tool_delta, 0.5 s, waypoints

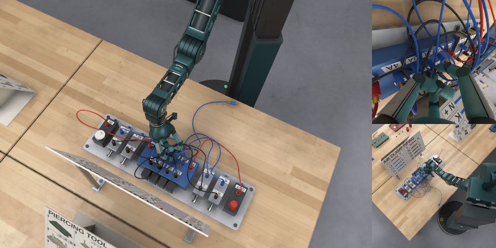R -23 1142 431, 36 73 -58, 39 -69 -62, 23, tips 0 29 106, 13 7 152, -13 8 152. Base. Camera 1233, 2 90 44, 100 -2 0

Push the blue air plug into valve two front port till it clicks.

R500500500500500500480t500500499i486492496m512493497 B500500500
